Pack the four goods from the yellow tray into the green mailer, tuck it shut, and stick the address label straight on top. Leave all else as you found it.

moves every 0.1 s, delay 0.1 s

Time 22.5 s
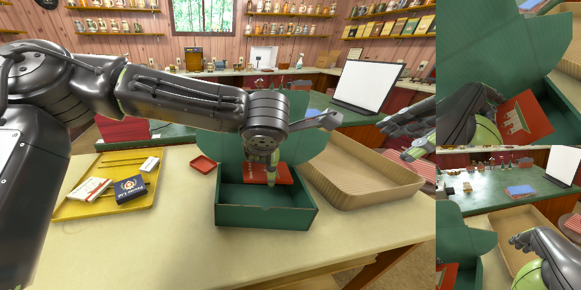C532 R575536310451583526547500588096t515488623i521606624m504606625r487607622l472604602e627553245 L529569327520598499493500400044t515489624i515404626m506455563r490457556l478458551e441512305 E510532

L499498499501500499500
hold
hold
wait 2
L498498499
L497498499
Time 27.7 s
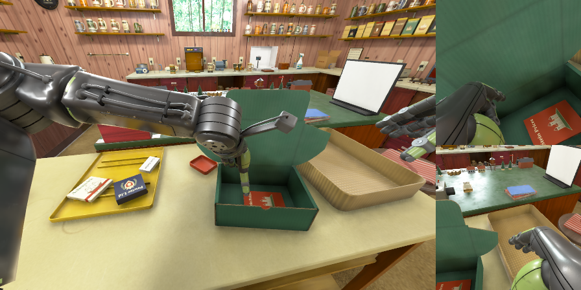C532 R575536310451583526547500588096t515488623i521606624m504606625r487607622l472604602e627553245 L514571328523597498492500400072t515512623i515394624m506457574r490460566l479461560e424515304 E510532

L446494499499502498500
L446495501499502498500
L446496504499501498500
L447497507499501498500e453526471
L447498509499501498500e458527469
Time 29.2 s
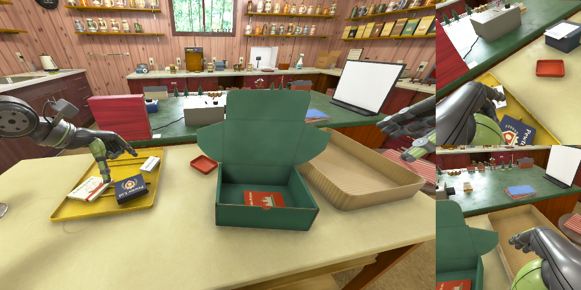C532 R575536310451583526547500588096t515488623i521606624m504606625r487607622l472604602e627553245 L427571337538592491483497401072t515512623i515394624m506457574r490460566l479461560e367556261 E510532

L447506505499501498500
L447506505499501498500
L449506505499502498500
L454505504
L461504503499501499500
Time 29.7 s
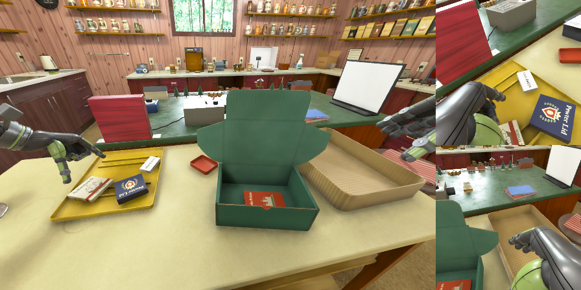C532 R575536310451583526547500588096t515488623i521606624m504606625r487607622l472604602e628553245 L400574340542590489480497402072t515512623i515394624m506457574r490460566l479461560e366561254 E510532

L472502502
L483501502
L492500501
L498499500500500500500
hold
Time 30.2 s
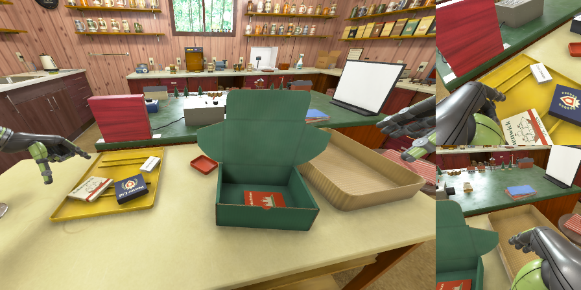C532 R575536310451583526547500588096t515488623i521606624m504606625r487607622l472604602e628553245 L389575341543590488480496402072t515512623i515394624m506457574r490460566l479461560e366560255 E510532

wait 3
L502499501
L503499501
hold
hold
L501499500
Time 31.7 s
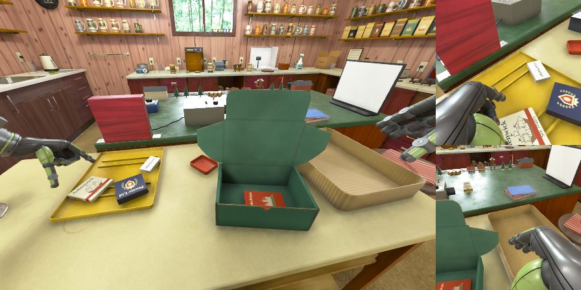C532 R575536310451583526547500588096t515488623i521606624m504606625r487607622l472604602e628553245 L391580342544589486479495402072t515512623i515394624m506457574r490460566l479461560e365561254 E510532

L508530499498501499500
L506524499
L503517499
L502511499
L502506499
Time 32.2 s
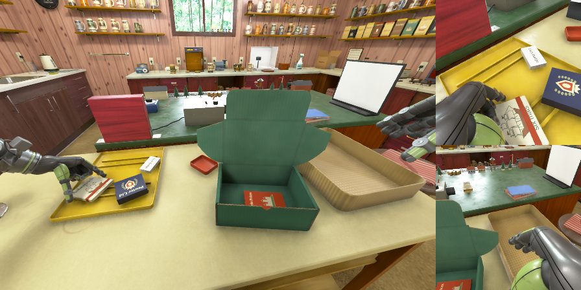C532 R575536310451583526547500588096t515488623i521606624m504606625r487607622l472604602e628553245 L394594341545588483477493403072t515512623i515394624m506457574r490460566l479461560e365562252 E510532

hold
hold
Lt500493502
Lt500492502
Lt500493501
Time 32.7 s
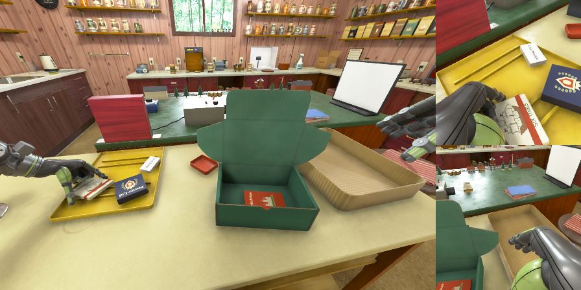C532 R575536310451583526547500588096t515488623i521606624m504606625r487607622l472604602e628553245 L395596341545588483477493403070t515511623i515394624m506457574r490460566l479461560e365562252 E510532

hold
hold
hold
Lt500502501i500502501
Lt500495502i500509503m500500499r500500499l500500499
Lt500488503i500516504m500500497r500500497l501500497
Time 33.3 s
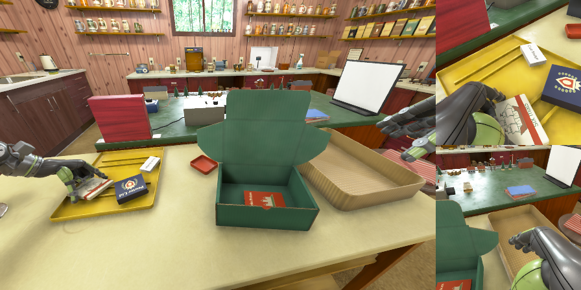C532 R575536310451583526547500588096t515488623i521606624m504606625r487607622l472604602e628553245 L395596341545588483477493403064t515504625i515394624m506457574r490460566l479461560e365562252 E510532

Lt500485503i500517504
Lt500486502i500517504m500500497r500500497l501499497
Lt500486501i500517503m500500497r500500497l501499497
Lt500486501m500500497
Lm500500497r500500497l500500498
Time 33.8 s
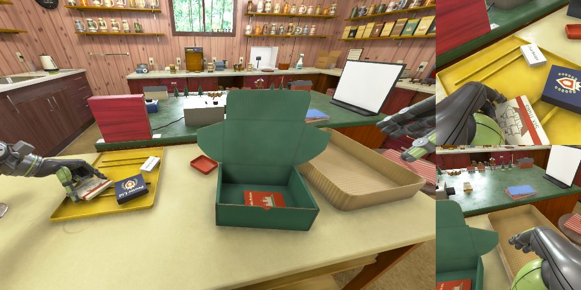C532 R575536310451583526547500588096t515488623i521606624m504606625r487607622l472604602e628553245 L395596341545588483477493403058t515501626i515399625m506456570r490460562l479460556e365562252 E510532

hold
Lt500486501m500500497r500499497l500500498
L501498500
L502495500m500500497l500499498
L505486499
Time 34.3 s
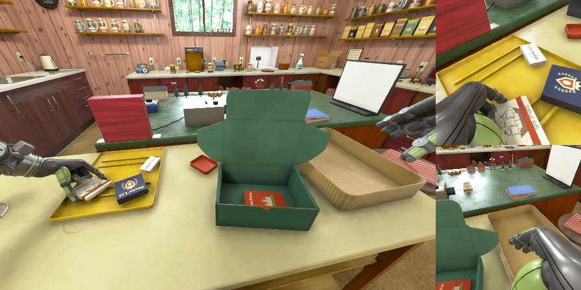C532 R575536310451583526547500588096t515488623i521606624m504606625r487607622l472604602e628553245 L395596341545588483477493403058t515501625i515400625m506456565r490459557l479460552e365562252 E510532

L510477499m500499498r499499499
L518470499501499500500
L526465498t501485502m500499499r500499499l500499499
L535465497501499500500
L543471497501498500500
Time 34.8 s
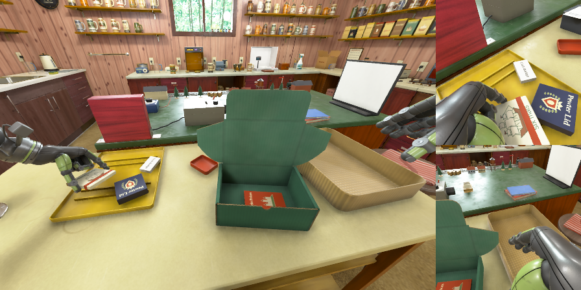C532 R575536310451583526547500588096t515488623i521606624m504606625r487607622l472604602e628553245 L402584340545588484478493403059t515502625i515400625m506455563r490458556l478459551e365561253 E510532

L549478496501498500500i500514503r499499500
L552483496501499500500
L554487495501499500500
L555488495501498500500
L555488495501498499500
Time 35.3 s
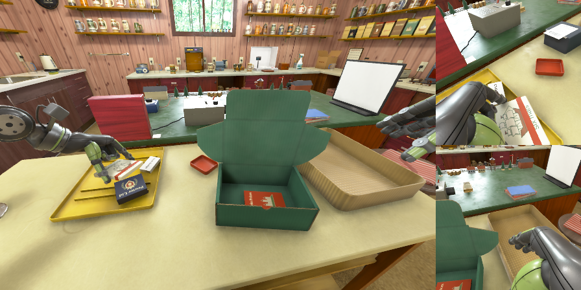C532 R575536310451583526547500588096t515488623i521606624m504606625r487607622l472604602e627553245 L430573338544589487482495402059t515502626i515400626m506455562r489457556l478458551e366558259 E510532

L555488495501498499500e509483524
L555489494501499500500e510479526
L555489493502499500500e514477529
L555493492501498500500e517477531
L555494491501498499500e521476532
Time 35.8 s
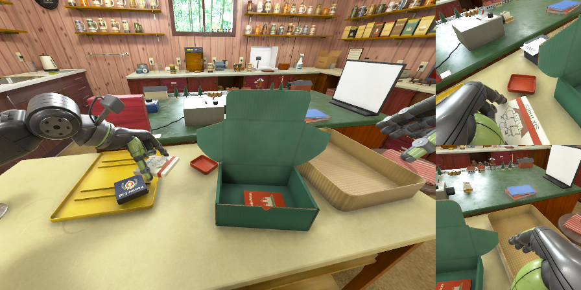C532 R575536310451583526547500588096t515488623i521606624m504606625r487607622l472604602e627553245 L459568334544589491485497401059t515502626i515400626m506455562r489457556l478458551e371548272 E510532

L554497490e525474532
L554498488501498500500
L554500489t499484501
L555501490501498500500
L555501493e547475532
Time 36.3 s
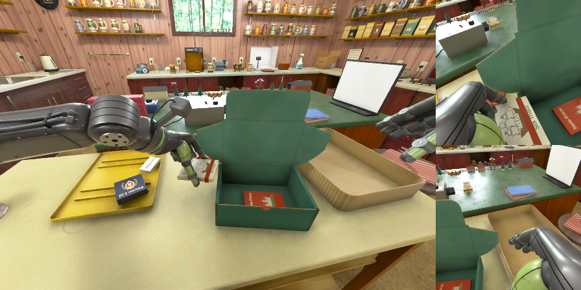C532 R575536310451583526547500588096t515488623i521606624m504606625r487607622l472604602e627553245 L485567330544590493488499401059t515502626i515400626m506455562r489457556l478458551e386534290 E510532

L555501495501498499500e551476528
L554501497501498500500e554479525
L553502498501498500500e556484522
L549502499e552488517
L543501499501499499500
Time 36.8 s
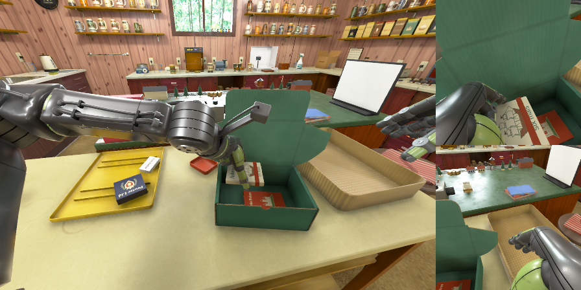C532 R575536310451583526547500588096t515488623i521606624m504606625r487607622l472604602e627553245 L517568327543590497492500400059t514502625i515400626m506455562r489457556l478458551e414522305 E510532

L531500499501499500500t501484502i500513503
L519500499501499500500
L508499499
hold
L499499499
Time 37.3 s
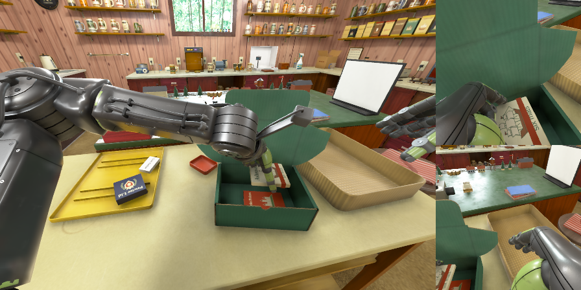C532 R575536310451583526547500588096t515488623i521606624m504606625r487607622l472604602e627553245 L530569327543590498493501400059t515502625i515401626m506455562r489457556l478458551e430520309 E510532

hold
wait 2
L498499499
L497498499t502482501i500512502
L497498499
hold
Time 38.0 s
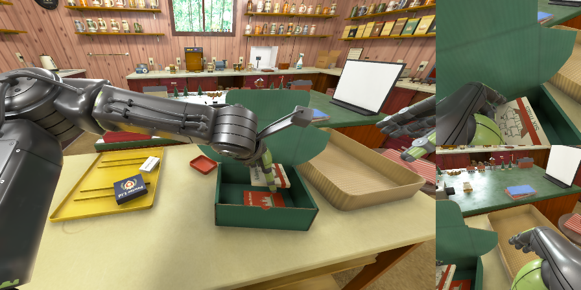C532 R575536310451583526547500588096t515488623i521606624m504606625r487607622l472604602e627553245 L529569327544590498493501400059t515502625i515401626m506455562r489457556l478458551e430520309 E510532

hold
L500503500
L501508501
L502516502t499482502i500510502
L503523503
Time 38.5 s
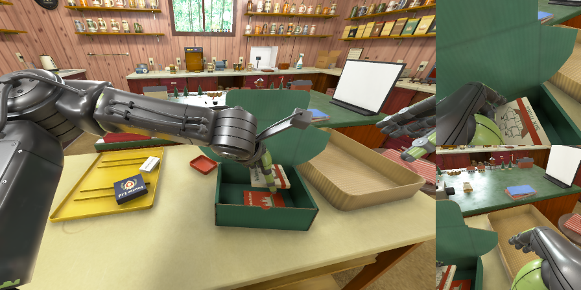C532 R575536310451583526547500588096t515488623i521606624m504606625r487607622l472604602e627553245 L530571327544590498493501400059t516503625i515402626m506455562r489457556l478458551e430521309 E510532

L503531503e508513508
L503535502e509514508
L502534500
L502530499t501481502
L501523499
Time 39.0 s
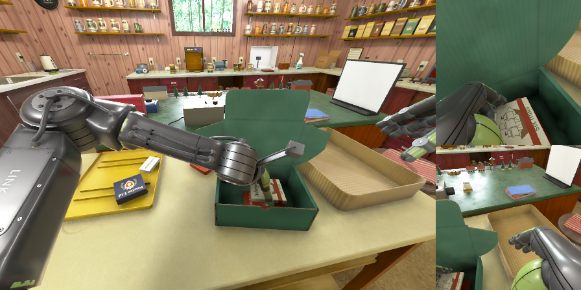C532 R575536310451583526547500588096t515488623i521606624m504606625r487607622l472604602e627553245 L532587329544590498493501400059t515503625i515402626m506455562r489457556l478458551e434528314 E510532

L500516498
L499509498
L499504499t500486502i500507502
Lt500495501i500502501
Lt500501500i500499500
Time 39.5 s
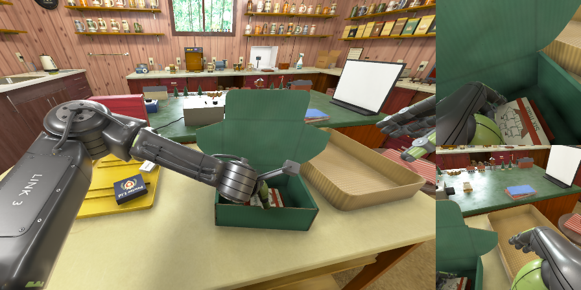C532 R575536310451583526547500588096t515488623i521606624m504606625r487607622l472604602e627553245 L532595329544590498493502400059t515503625i515401626m506455562r489457556l478458551e436534316 E510532

Lt500503499i500498499
Li500498499
Lt500501500
Lt500501500i500497499
Li500496498
